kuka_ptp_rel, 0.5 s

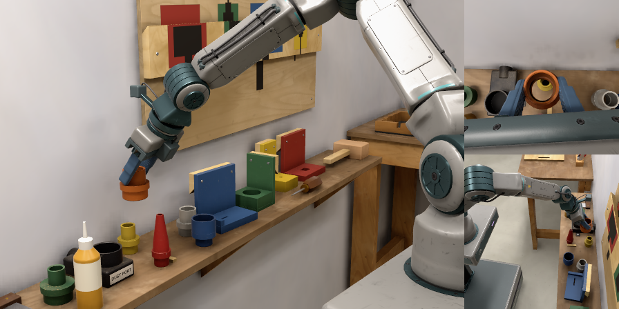R joints 29 42 54 105 -80 29 -119, 675 116 174, 57 12 -81, 21 -98 1, 44. Torso joints 474. Camera -246 876 512, 64 -73 -25, -76 -65 -1

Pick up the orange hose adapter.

PTP_REL {A1 -7.83, A2 -2.70, A3 -2.31, A4 10.54, A5 -17.15, A6 -2.31, A7 22.07}
GRIP(33.8)
SET_torso({t1 1.2})
